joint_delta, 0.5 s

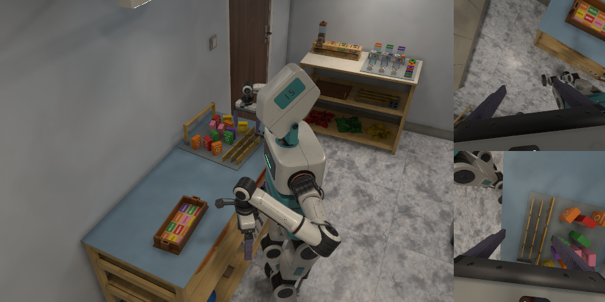R joints 81 135 -78 120 -79 91 -67, 139 -559 204, 2 4 -100, 79 -61 0, 128. L joints 156 75 -123 108 -64 115 -146, 330 400 376, 0 0 -100, 0 -100 0, 128. Torso joints 391. Base. Camera 498 1281 1481, -10 -79 -61, -99 15 -2

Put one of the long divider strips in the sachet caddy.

R484523512507488503520500 L500500501499501501500500 B500500500
